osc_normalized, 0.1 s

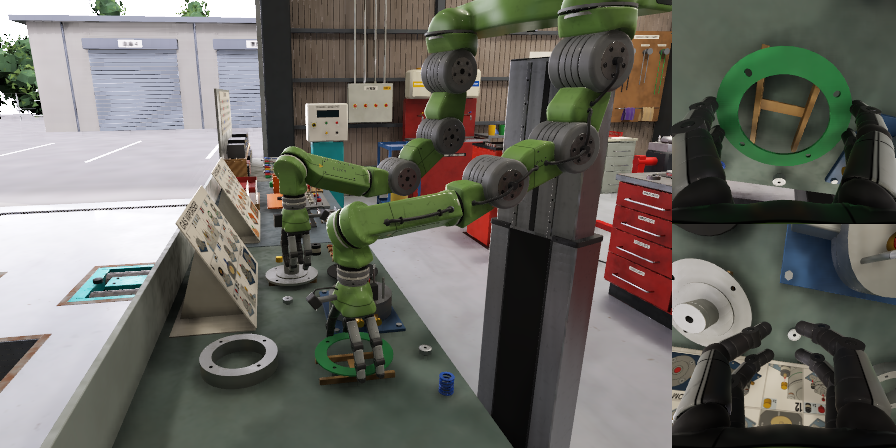R 540 -236 100, 0 0 -100, 17 99 0, 26, tips 18 -21 147, 18 21 147, -18 21 146, -18 -21 147. L 584 111 39, 0 0 -100, -16 -99 0, 126, tips 18 79 143, 18 -79 144, -18 -80 143, -18 79 143. Base. Camera 996 768 519, -48 -83 -28, -87 50 -1

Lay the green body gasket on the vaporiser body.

[0.000, 0.000, 0.000, 0.000, 0.000, 0.000, 0.59, 0.000, 0.000, 0.000, 0.000, 0.000, 0.000, 0.000, 0.000, 0.000, 0.000, 0.000, 0.000, -0.008, -0.008, 0.136, 0.000, 0.000, 0.000, -1.00, 0.000, 0.000, 0.000, 0.000, 0.000, 0.000, 0.000, 0.000, 0.000, 0.000, 0.000, 0.000, 0.000, 0.000, 0.000]
